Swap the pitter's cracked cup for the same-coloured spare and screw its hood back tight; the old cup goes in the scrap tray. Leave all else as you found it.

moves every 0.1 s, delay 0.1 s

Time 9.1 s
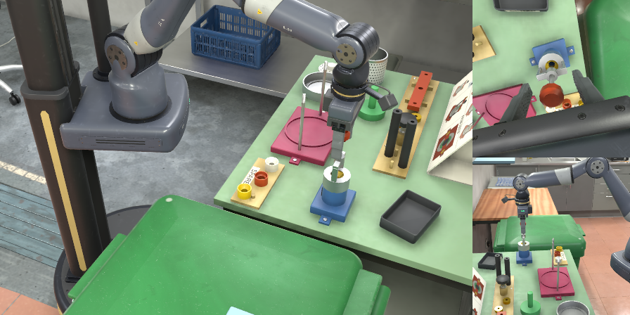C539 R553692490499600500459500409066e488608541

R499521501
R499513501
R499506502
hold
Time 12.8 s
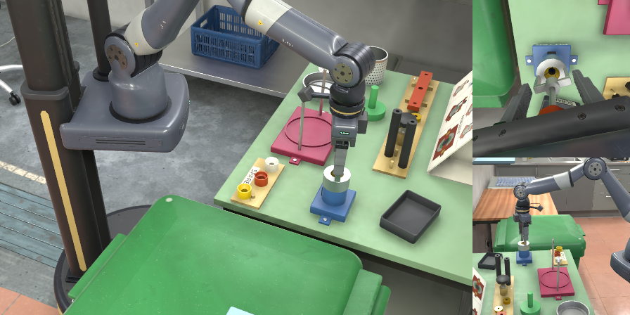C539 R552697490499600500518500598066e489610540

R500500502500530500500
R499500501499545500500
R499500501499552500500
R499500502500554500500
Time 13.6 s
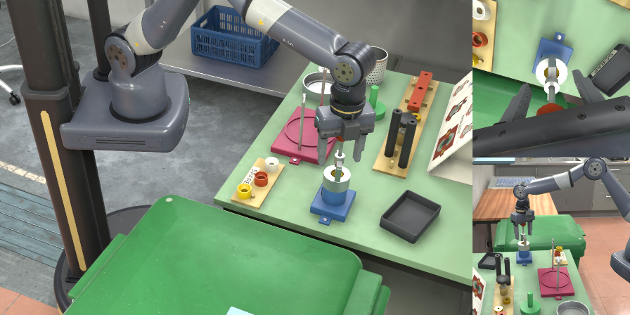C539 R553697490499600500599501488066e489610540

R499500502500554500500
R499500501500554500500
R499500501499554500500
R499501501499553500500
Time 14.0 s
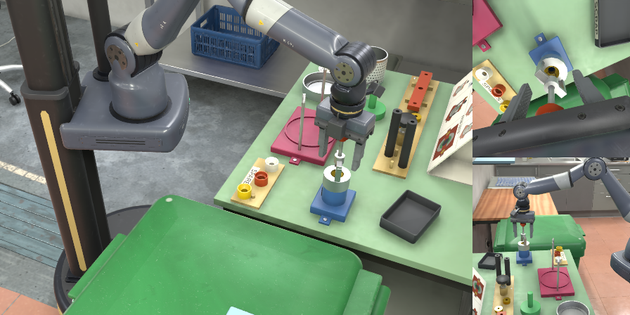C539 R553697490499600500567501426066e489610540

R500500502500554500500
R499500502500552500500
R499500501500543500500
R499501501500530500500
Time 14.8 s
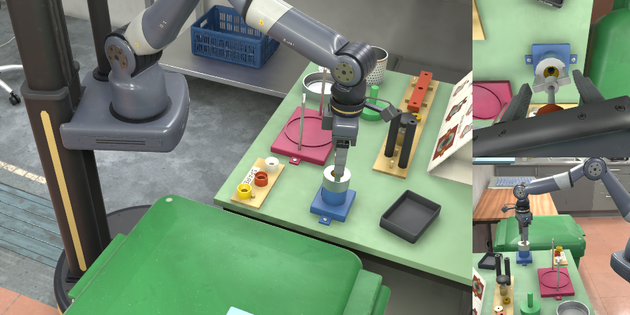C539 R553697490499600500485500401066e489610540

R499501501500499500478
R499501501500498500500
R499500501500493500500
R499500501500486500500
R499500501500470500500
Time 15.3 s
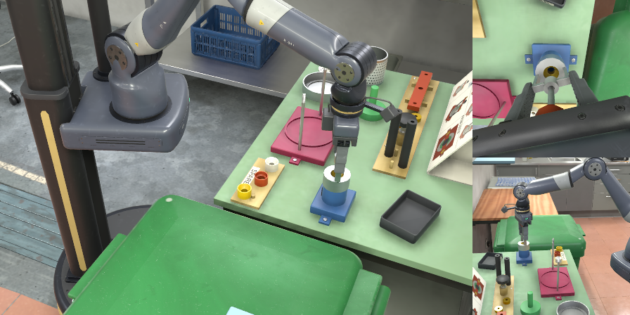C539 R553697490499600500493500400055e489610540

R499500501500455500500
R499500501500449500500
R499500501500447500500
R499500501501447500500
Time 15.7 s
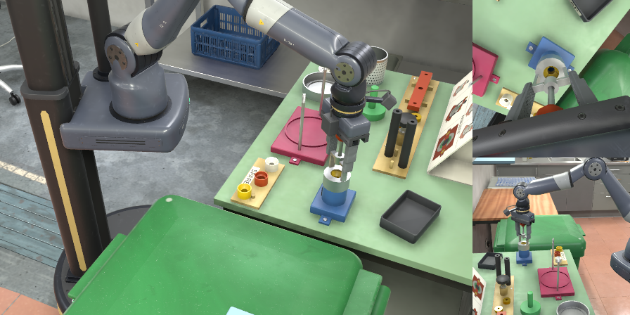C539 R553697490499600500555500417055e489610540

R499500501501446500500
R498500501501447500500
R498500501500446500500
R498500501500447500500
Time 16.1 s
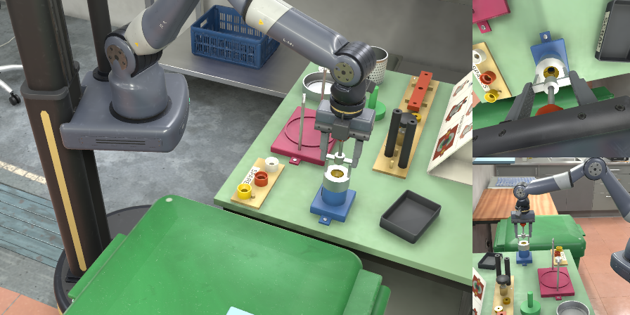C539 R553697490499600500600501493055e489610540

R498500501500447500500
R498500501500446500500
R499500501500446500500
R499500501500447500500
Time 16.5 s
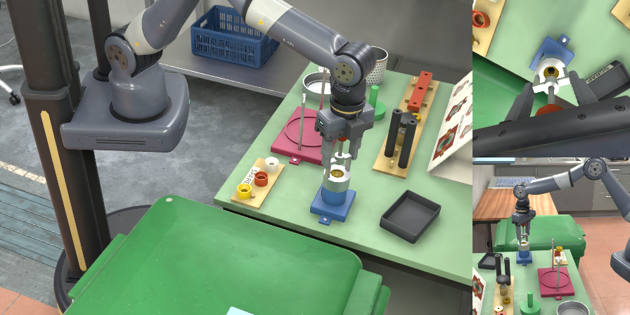C539 R553697490499600500581501559055e489610540

R499500501500449500500
R499500501500457500500
R499500500500470500500
R499500500500483500500
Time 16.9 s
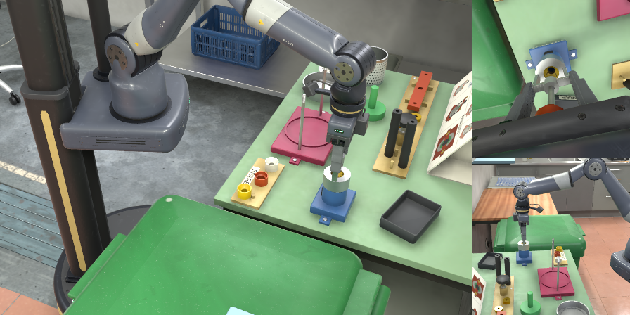C539 R553697490499600500521500598055e489610540

R498500500500493500511
hold
R499500501500502500500
R500500502500507500500
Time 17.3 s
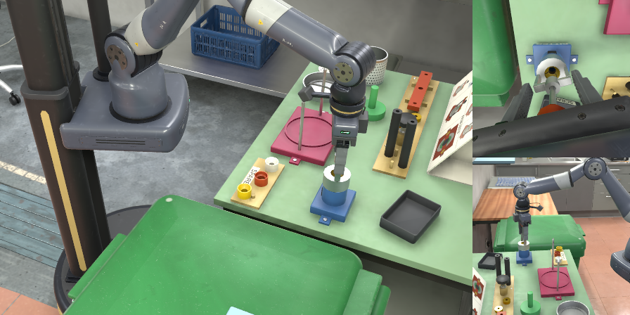C539 R553697489499600500516500599066e489610540

R499501502500514500500
R499501502500530500500
R499500502500545500500
R499500502500552500500
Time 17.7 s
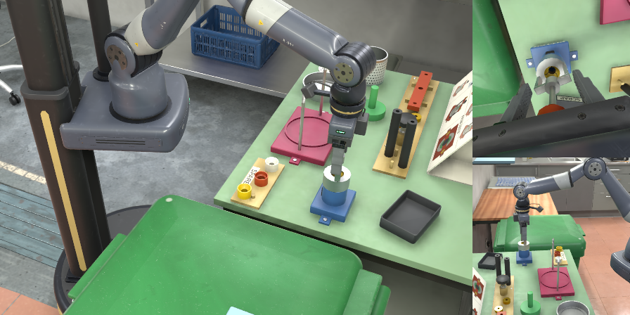C539 R553697490499600500555501583066e489610540

R499500501500554500500
R499500501500553500500
R499501501500553500500
R499501502500554500500
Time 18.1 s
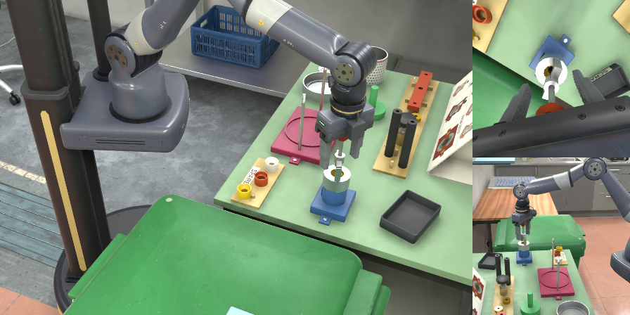C539 R553697490499600500598501519066e489610540

R499500502500554500500
R499500502499554500500
R499500501499553500500
R499500501500553500500
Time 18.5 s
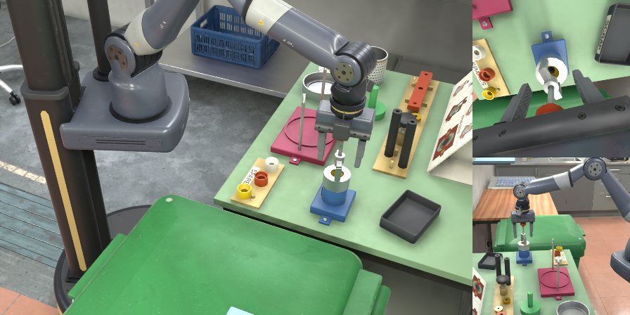C539 R553697490499600500581501441066e489610540

R499500501500554500500
R499501502500553500500
R499501502500551500500
R499500501500542500500
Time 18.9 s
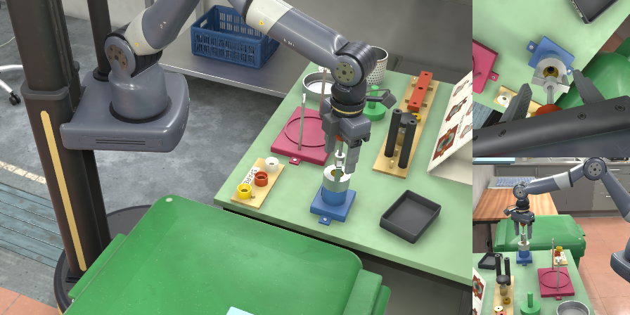C539 R553697490499600500524501403066e489610540

R499500501499531500500
R499500502499517500500
R499500502
hold
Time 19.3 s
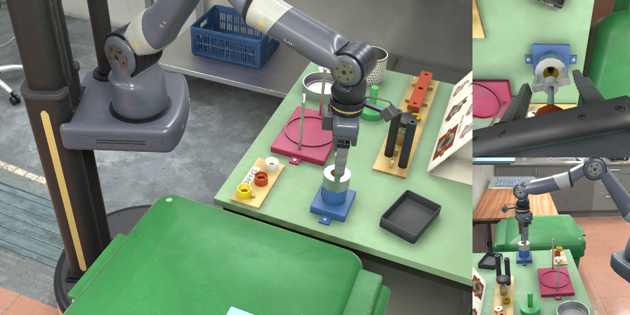C539 R553697490499600500485500401066e489610540

hold
R499500501500499500478
R499500501500498500500
R499501501500494500500
R499501501500486500500
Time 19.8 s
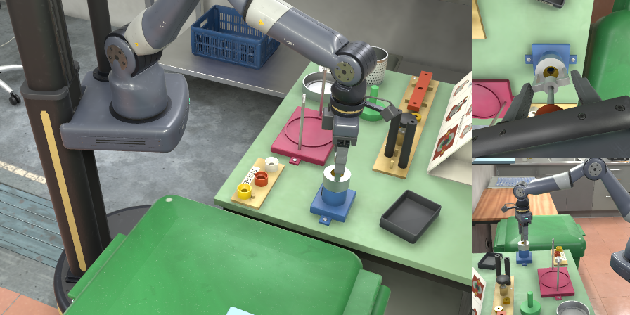C539 R553697490499600500488500401056e489610540

R499501501500470500500
R499501501500454500500
R499501501500448500500
R498501501500446500500
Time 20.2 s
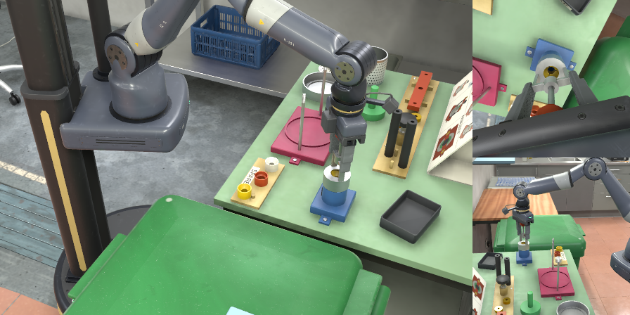C539 R553697490499600500547500412055e489610540

R498501501500446500500
R498501501500446500500
R498501501500446500500
R498501501500446500500
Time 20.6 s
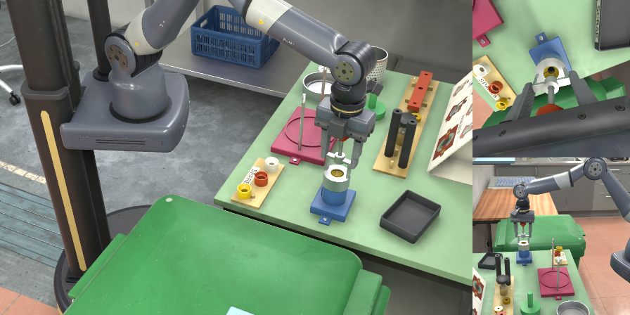C539 R553697490499600500593501464055e489610540

R498501501500446500500
R498501501501446500500
R498501501501446500500
R498501501500447500500
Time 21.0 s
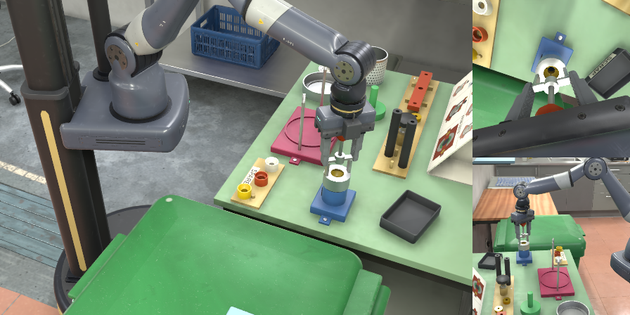C539 R553697490499600500590501543055e489610540

R498501501500447500500
R498501501500448500500
R498501501500457500500
R498501501500469500500
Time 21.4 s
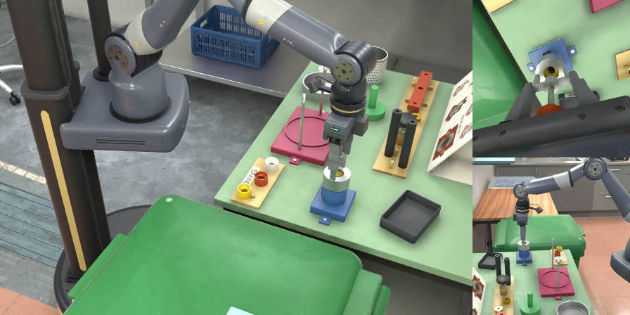C539 R553696490499600500528500596055e489610540

R498501501500483500500
R498501501500493500511
hold
R499501501500502500500
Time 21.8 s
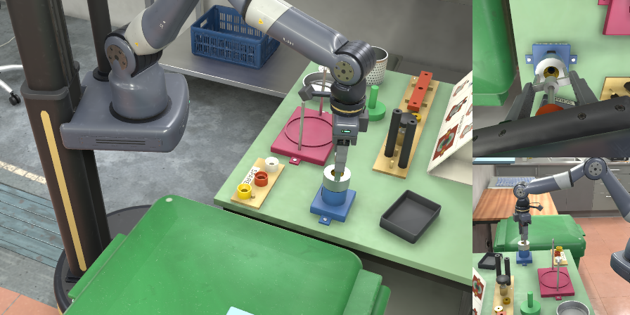C539 R552697490499600500512500599064e489609540

R499500501500507500500
R499500502500514500500
R499500502500530500500
R499500502500545500500
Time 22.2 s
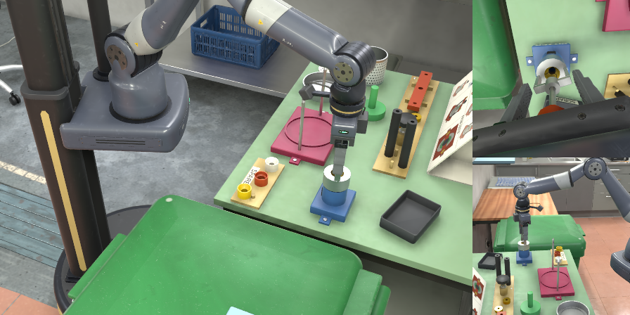C539 R552697490499600500529500596066e489610540

R499500501500552500500
R499500501500554500500
R499500501500554500500
R499500501500554500500
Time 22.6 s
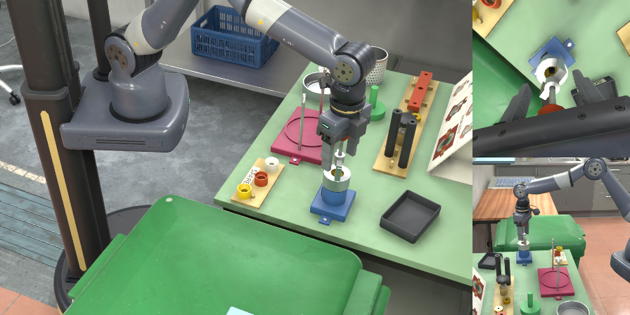C539 R552697490499600500588501548066e489610540

R499501501499554500500
R499501502499554500500
R499500502500553500500
R499500501500553500500
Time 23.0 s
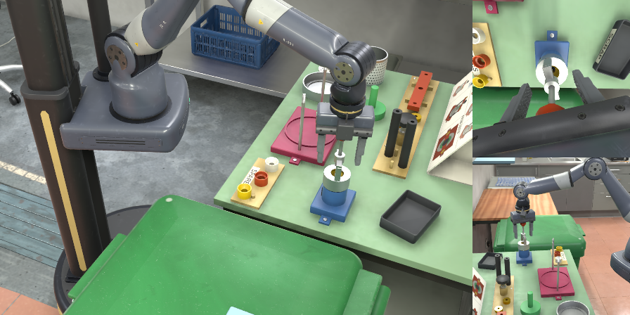C539 R552697490499600500591501459066e489610540

R499500501500554500500
R499500502500554500500
R499500501499554500500
R499501501499552500500
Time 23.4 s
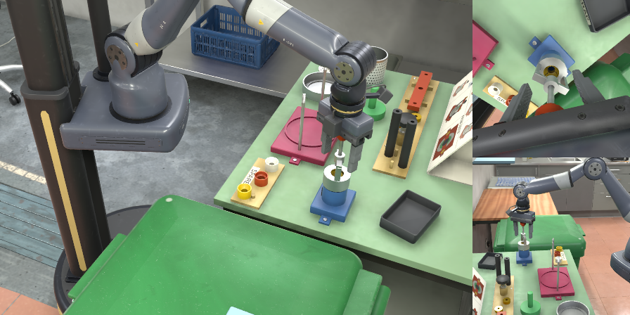C539 R552697490499600500533500406066e489610540

R499501502500542500500
R499500502500530500500
R499500501500516500500
hold
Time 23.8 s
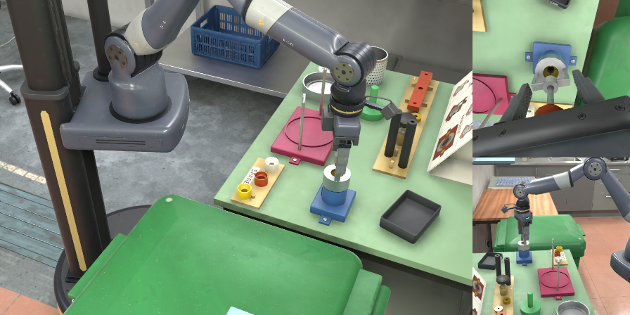C539 R552697490499600500487500401066e489610540

hold
hold
R499500502500500500478
R499500501500498500500
R499500501499493500500
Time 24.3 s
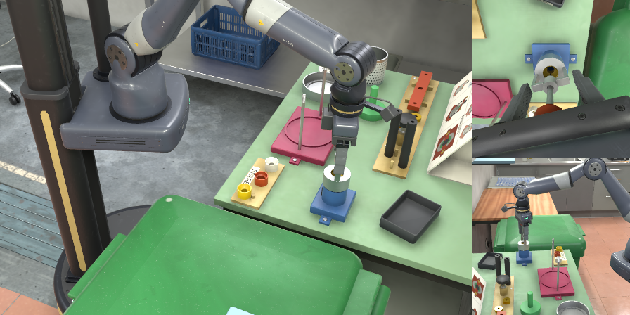C539 R552697490499600501487500401057e489610540

R499501501499486500500
R499501501500470500500
R500501501500455499500
R500501501500448499500
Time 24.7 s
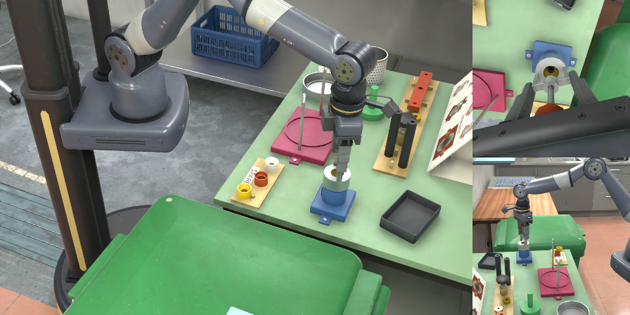C539 R552696490499600500520500402055e489610540

R500501501500446500500
R500501501500446500500
R500501501500447500500
R500501501500447500500
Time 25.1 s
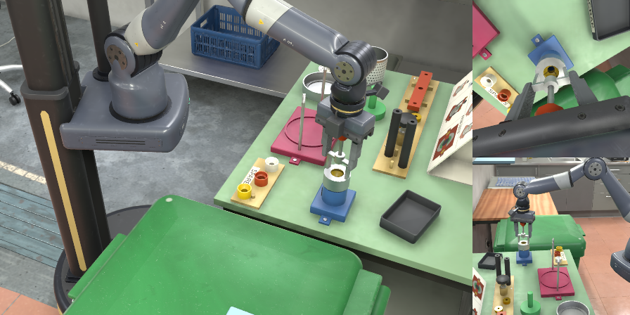C539 R553696490499600500584501446055e489610540

R500501502500446500500
R500501502500446500500
R500501502500447500500
R500501502500446500500
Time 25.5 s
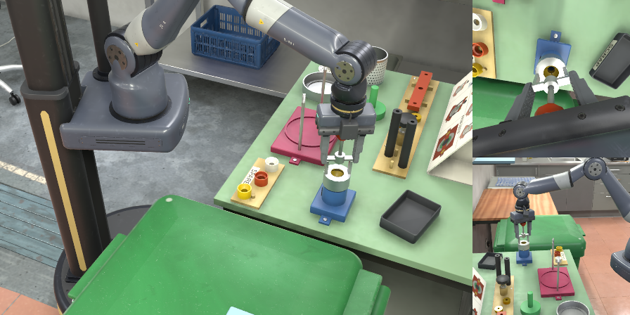C539 R553696490499600500594501533055e489610540

R499501503501446500500
R499501503501447500500
R499501503501448500500
R499501503501457500500
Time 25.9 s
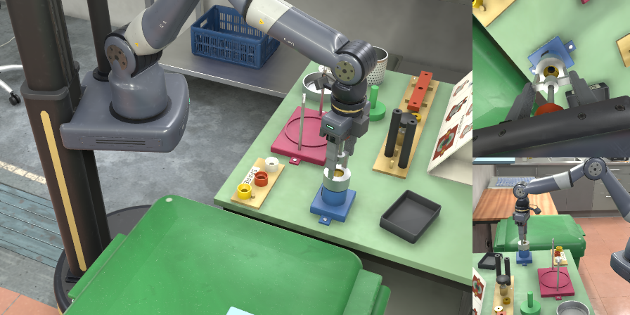C539 R553696490499600499542501591055e489610540

R499501503501469500500
R499501502501482500500
R499501502501493500511
hold
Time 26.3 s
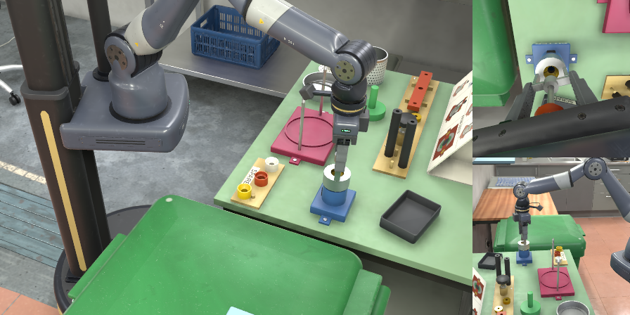C539 R553696490499600499513501599055e489610540

R499501502500502500500
R498500501500507500500
R498500501500514500500
R499500501500530500500
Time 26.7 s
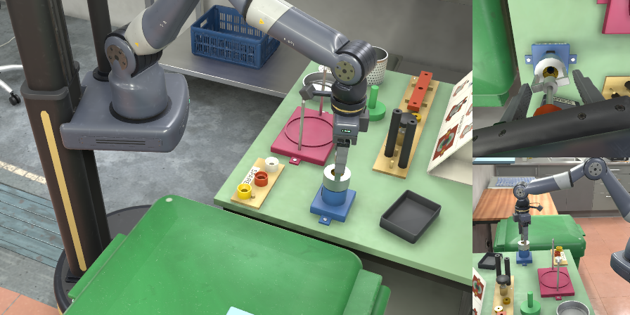C539 R553696490499600500520500598066e489610540

R499500502500545500500
R499500502500552500500
R499500501500554500500
R499501501500554500500
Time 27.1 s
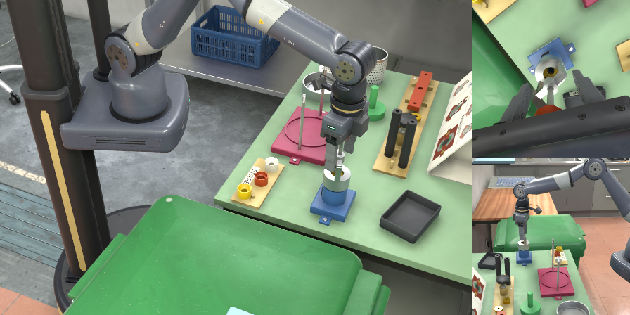C539 R553696490499600500583501556066e489610540

R499501501499554500500
R499500501499554500500
R499500501500554500500
R499500501500554500500
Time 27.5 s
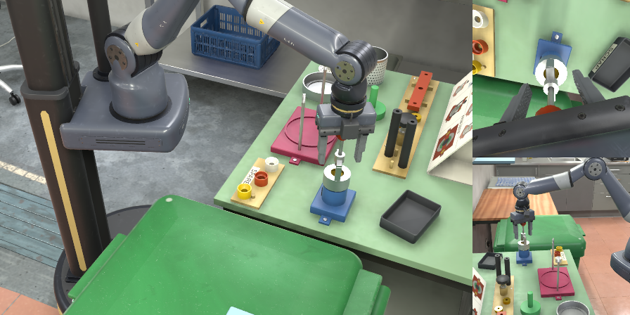C539 R553696490499600500599501489066e489610540

R499501501500554500500
R499500502499554500500
R499500501499555500500
R499500501500554500500
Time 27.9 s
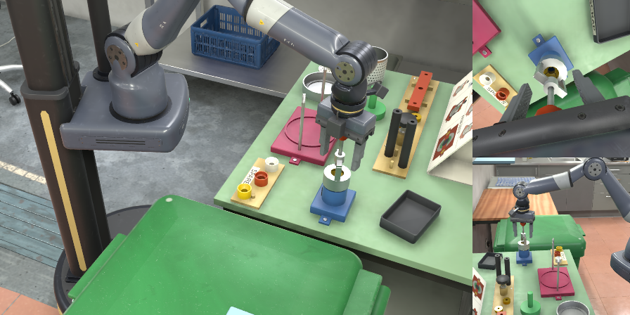C539 R553696490499600500560501420066e489610540

R499501501500552500500
R499501501499543500500
R499500502499531500500
R499500502500516500500
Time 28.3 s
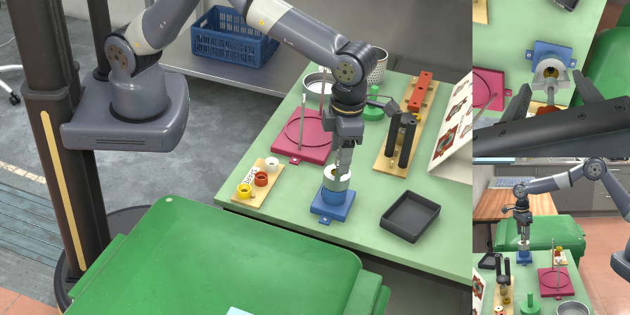C539 R553696490499600500490500400066e489610540

hold
hold
hold
R499500501500499499478
R499500501500498499500
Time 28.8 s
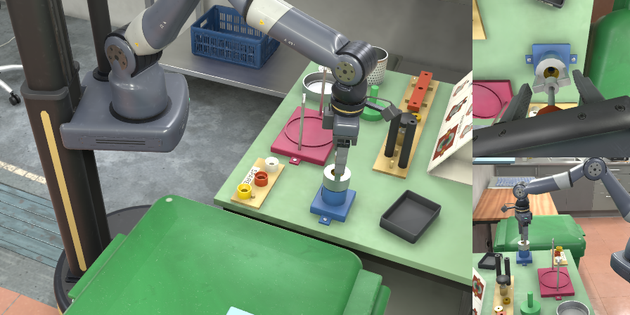C539 R553697490499600500486500401066e489610540

R499500501500494500500
R499500501500486500500
R499500502500470500500
R499500502500455500500
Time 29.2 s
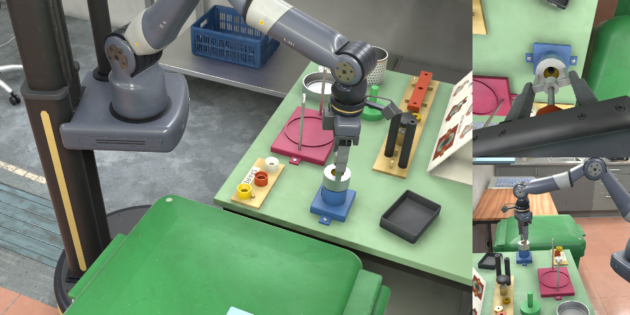C539 R553696490499600500511500401055e489610540

R498500502500449500500
R498500502500447500500
R498500502500446500500
R498500502500446500500
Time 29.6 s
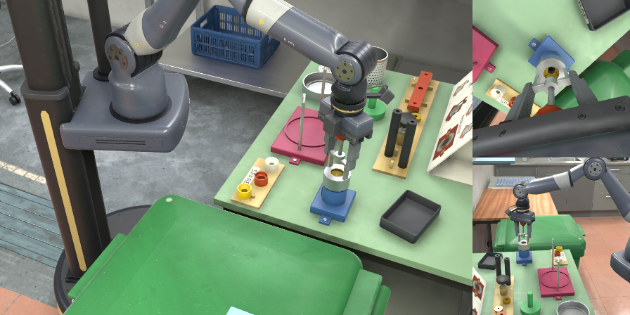C539 R553696490499600500571501430055e489610540

R498500501500446500500
R498500501500446500500
R498500501500447500500
R498500501500447500500
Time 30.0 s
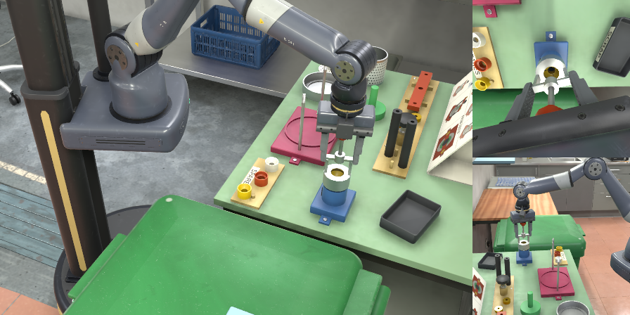C539 R553696490499600500600501503055e489609540

R498500501501446500500
R498500501501446500500
R498500501500447500500
R498500501500448500500
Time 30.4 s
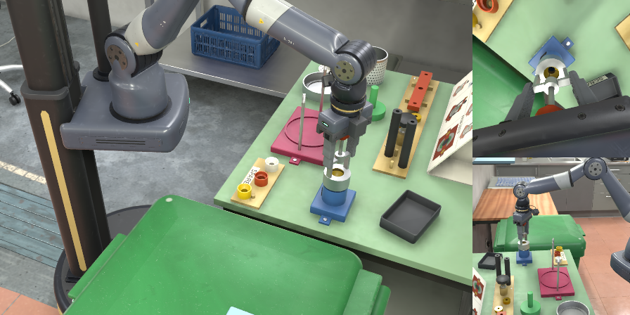C539 R553696490499600500567501574055e489609540

R498500501501458500500
R498500501501469500500
R498500501501483500500
R498500501501493500511
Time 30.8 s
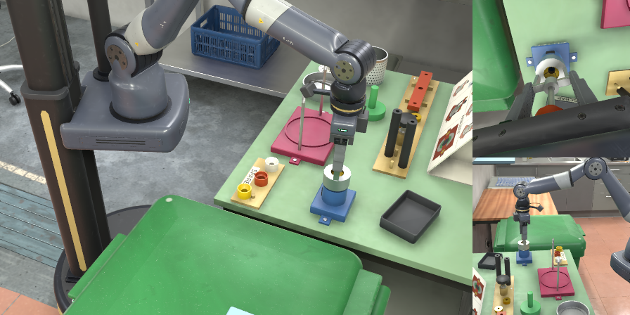C539 R553696490499600499517501599055e488609540

R498500501501499500500
R499500501500502500500
R499501501500507500500
R499501502500514500500
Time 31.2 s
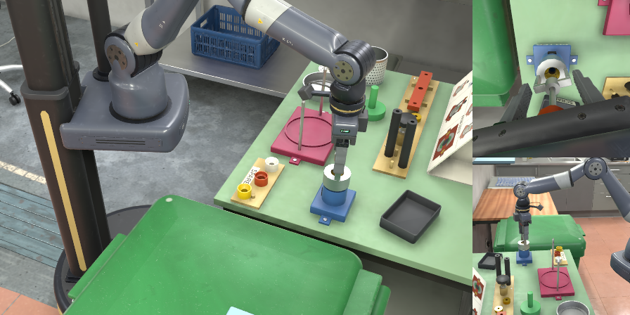C539 R552696490499600500516501599066e488609540

R499500501500530500500
R499500502500545500500
R499500502500552500500
R499500502500554500500
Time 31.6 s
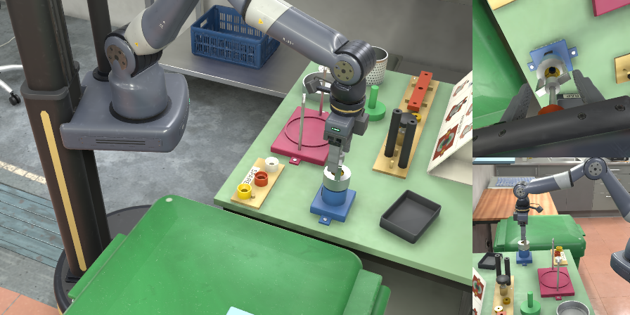C539 R552696490499600500570501571066e488609540

R500500501500554500500
R499501501499554500500
R499501501499554500500
R499500502500553500500
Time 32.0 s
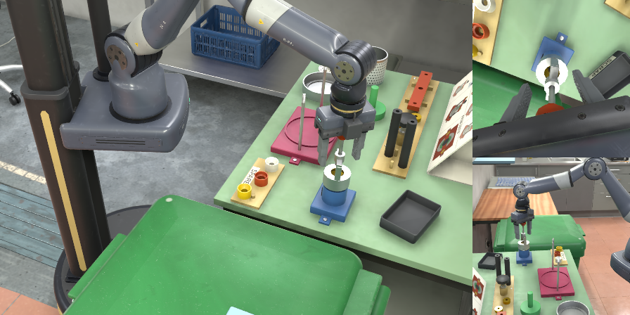C539 R552696490499600500600501508066e489610540

R499500501500554500500
R499500501500554500500
R499500502499553500500
R499501502499554500500
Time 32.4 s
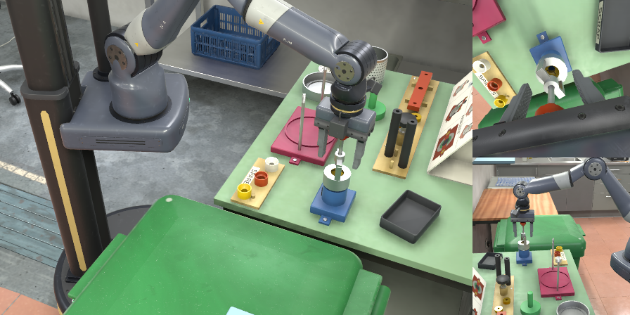C539 R552696490499600500574501433066e489610540

R499501502500553500500
R499500501500552500500
R499500501499543500500
R499500501499530500500
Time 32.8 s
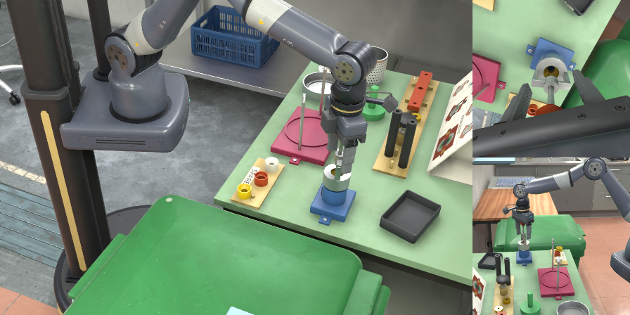C539 R552696490499600500500500400066e489610540

R499500502500516500500
hold
R499501501
hold
